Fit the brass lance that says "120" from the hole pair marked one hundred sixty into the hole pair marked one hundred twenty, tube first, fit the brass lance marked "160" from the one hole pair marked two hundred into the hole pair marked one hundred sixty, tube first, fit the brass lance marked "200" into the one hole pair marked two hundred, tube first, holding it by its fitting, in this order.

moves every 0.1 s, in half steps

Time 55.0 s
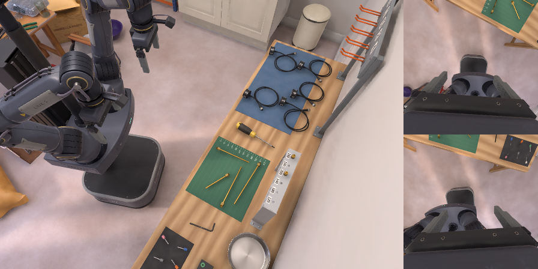C561 R427664349500600500482500402110e358638332 L451661415500600500482500402110e400635464

R498498501 L498498501
R498496501 L498496501
R498486501e500488500 L496486502e500486500
R496472502e498472501 L496474502e499472503
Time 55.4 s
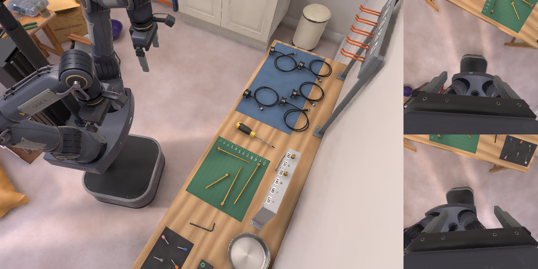C561 R427662349500600500482500402110e358637332 L451658415500600500482500402110e400634463

R496462502e498462501 L498462501e499460503
R496452502e502458499 L499452503e501458497
R498446501e504458500 L499446503e499458492
R498450501e504458500 L498448501e495456494
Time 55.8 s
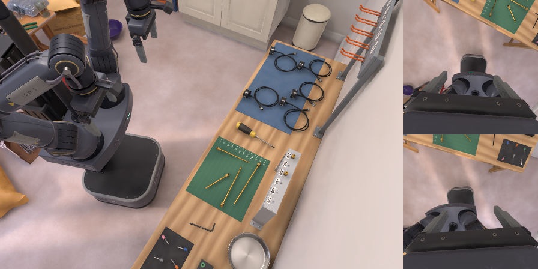C561 R427652349500600500482500402110e358628332 L452648415500600500482500402110e400625463

R498456501e500458500 L496456500e500458500
R498458501e500458500 L496458502e502458504
R497458503e500460500 L497458503e501460502
R496454502e500458500 L498454501e497456497
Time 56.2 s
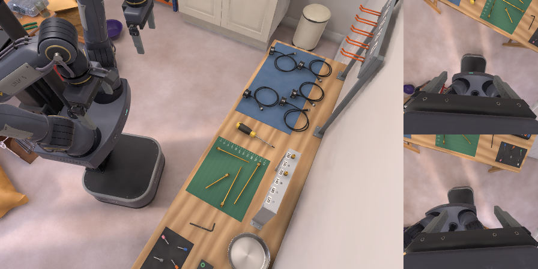C561 R427642349500600500482500402110e358618332 L452638415500600500482500402110e400616463

R498456501e500456500 L498454501e500456500
R498456501e500456500 L496456500e501458502
R497456503e500458500 L496456502e501458502
R496456502e500458500 L496456502e500458500
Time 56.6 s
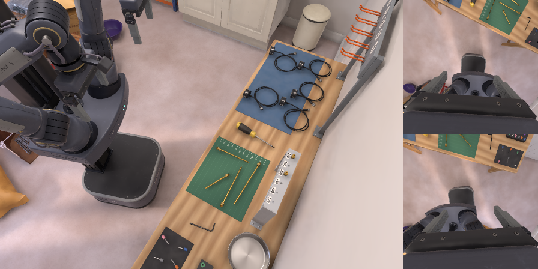C561 R427633349500600500482500402110e358609331 L451629415500600500482500402110e400606463

R498454501e500456500 L499454503e499456498
R498460501e498458501 L498460501e504458505
R496468502e494458501 L496468502e502458510
R496482502e494472501 L497482503e499472507
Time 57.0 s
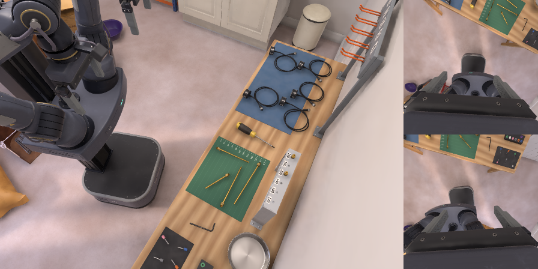C561 R427625349500600500482500402110e358599332 L452621415500600500482500402110e400596464

R496492502
hold
hold
hold
hold
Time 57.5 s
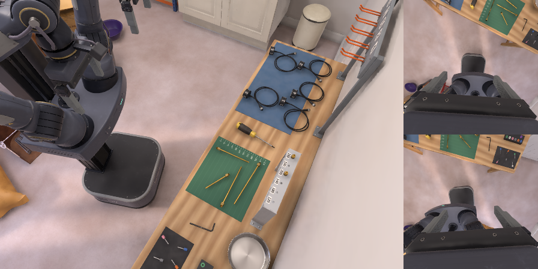C561 R427625349500600500482500402110e358598332 L452621415500600500482500402110e400595464

B505499497
B514498491
B526495484
B537493477
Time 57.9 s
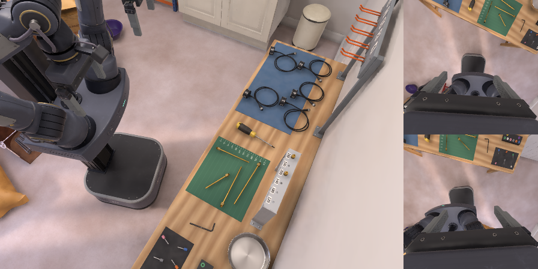C561 R430624345500600500480500402110e361598330 L456621411500600500479500402110e407595461

B547491471
B554490466
B559488463
B563487460
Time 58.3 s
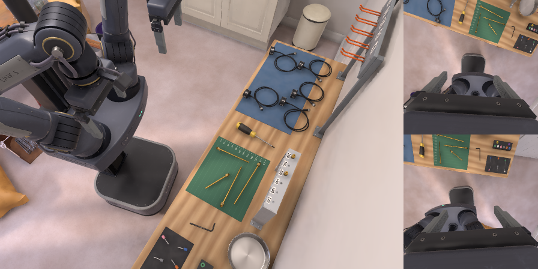C561 R445625329500600500470500405110e375598320 L478621392500600500470500405110e434595446

B562487460
L497498499 B560488461
B557489464
B553490467
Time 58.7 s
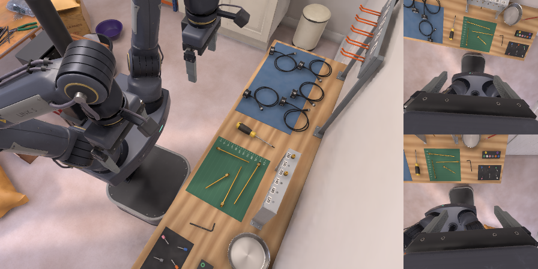C561 R460625308500600500459500409110e388598308 L500621366500600500459500409110e462595426

B543492473
B534493479
B524495485
B512498492
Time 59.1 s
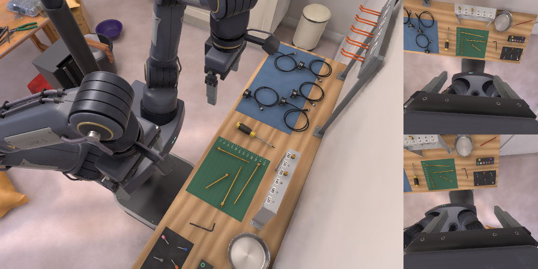C561 R467625295500600500453500412110e396598301 L511621350500600500453500412110e477595413

hold
hold
hold
hold
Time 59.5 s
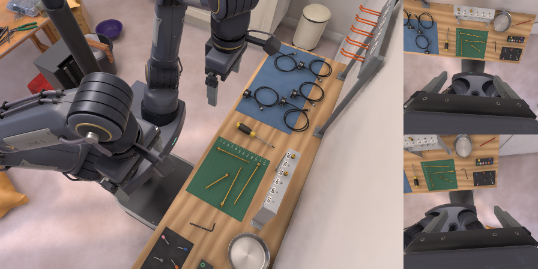C561 R467625295500600500452500412110e396598300 L511621350500600500452500412110e478595413

hold
hold
hold
E504503
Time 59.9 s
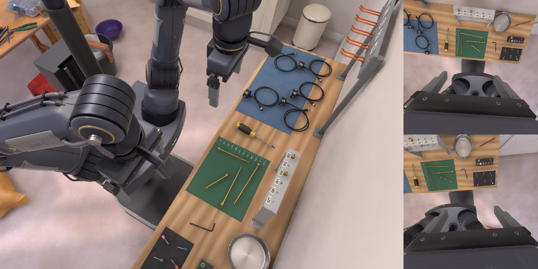C561 R468625295500600500452500412110e396598300 L512621350500600500452500412110e478595413

E523515
E552532
E577547
E584552
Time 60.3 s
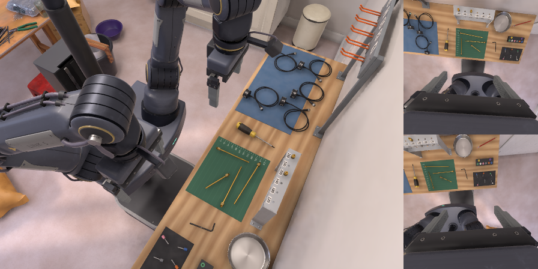C561 R468625295500600500452500412110e396598300 L512621350500600500452500412110e478595412

E569543
hold
hold
hold
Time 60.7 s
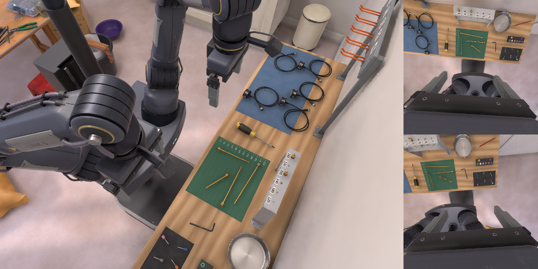C561 R468625295500600500452500412110e396598300 L512621350500600500452500412110e478595412

hold
hold
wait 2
L509510501499502498460
L521522499497506497460
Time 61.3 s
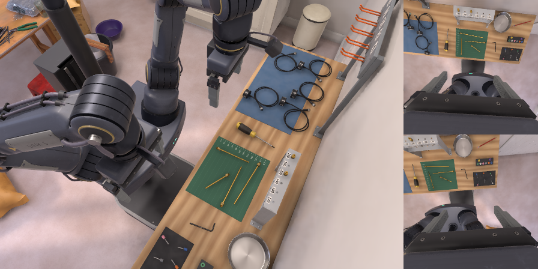C561 R467625295500600500452500412110e396598300 L512622350500600500452500412110e478595413

L541542497494510496460
L557558493494514494500
L569570492490518491460
L573574492490518491460
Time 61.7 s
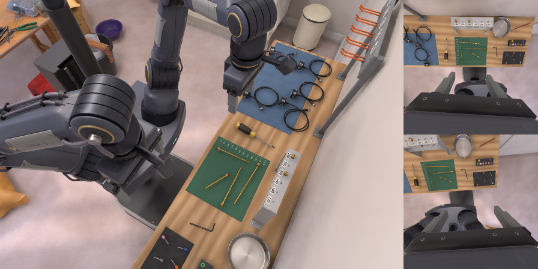C561 R468625295500600500452500412110e396598300 L524634348504600495443498418066e481596414

L576576493490518491461
L577578491490520489500
L575578490490520489500
L575578490490520489500
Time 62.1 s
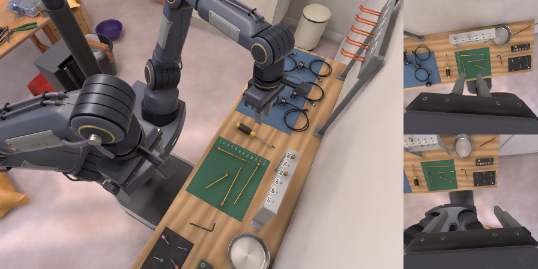C561 R468625295500600500452500412110e396598300 L541651346510599487432498427027e485597413

L577578491490520489500
L575576492490518491500
L575576490490518491500
L575578490490518489500
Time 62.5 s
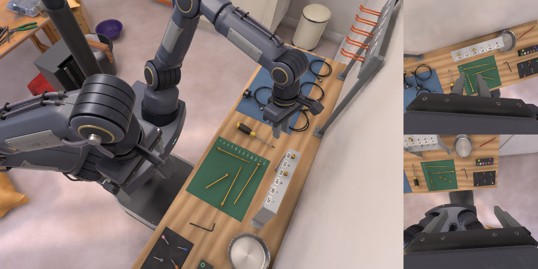C561 R468625295500600500452500412110e396598300 L559669343514597479422498438027e494601409

L570576489490518491500
L564576489493516492500
L551574489494510494500
R498500501 L538570487494506496500
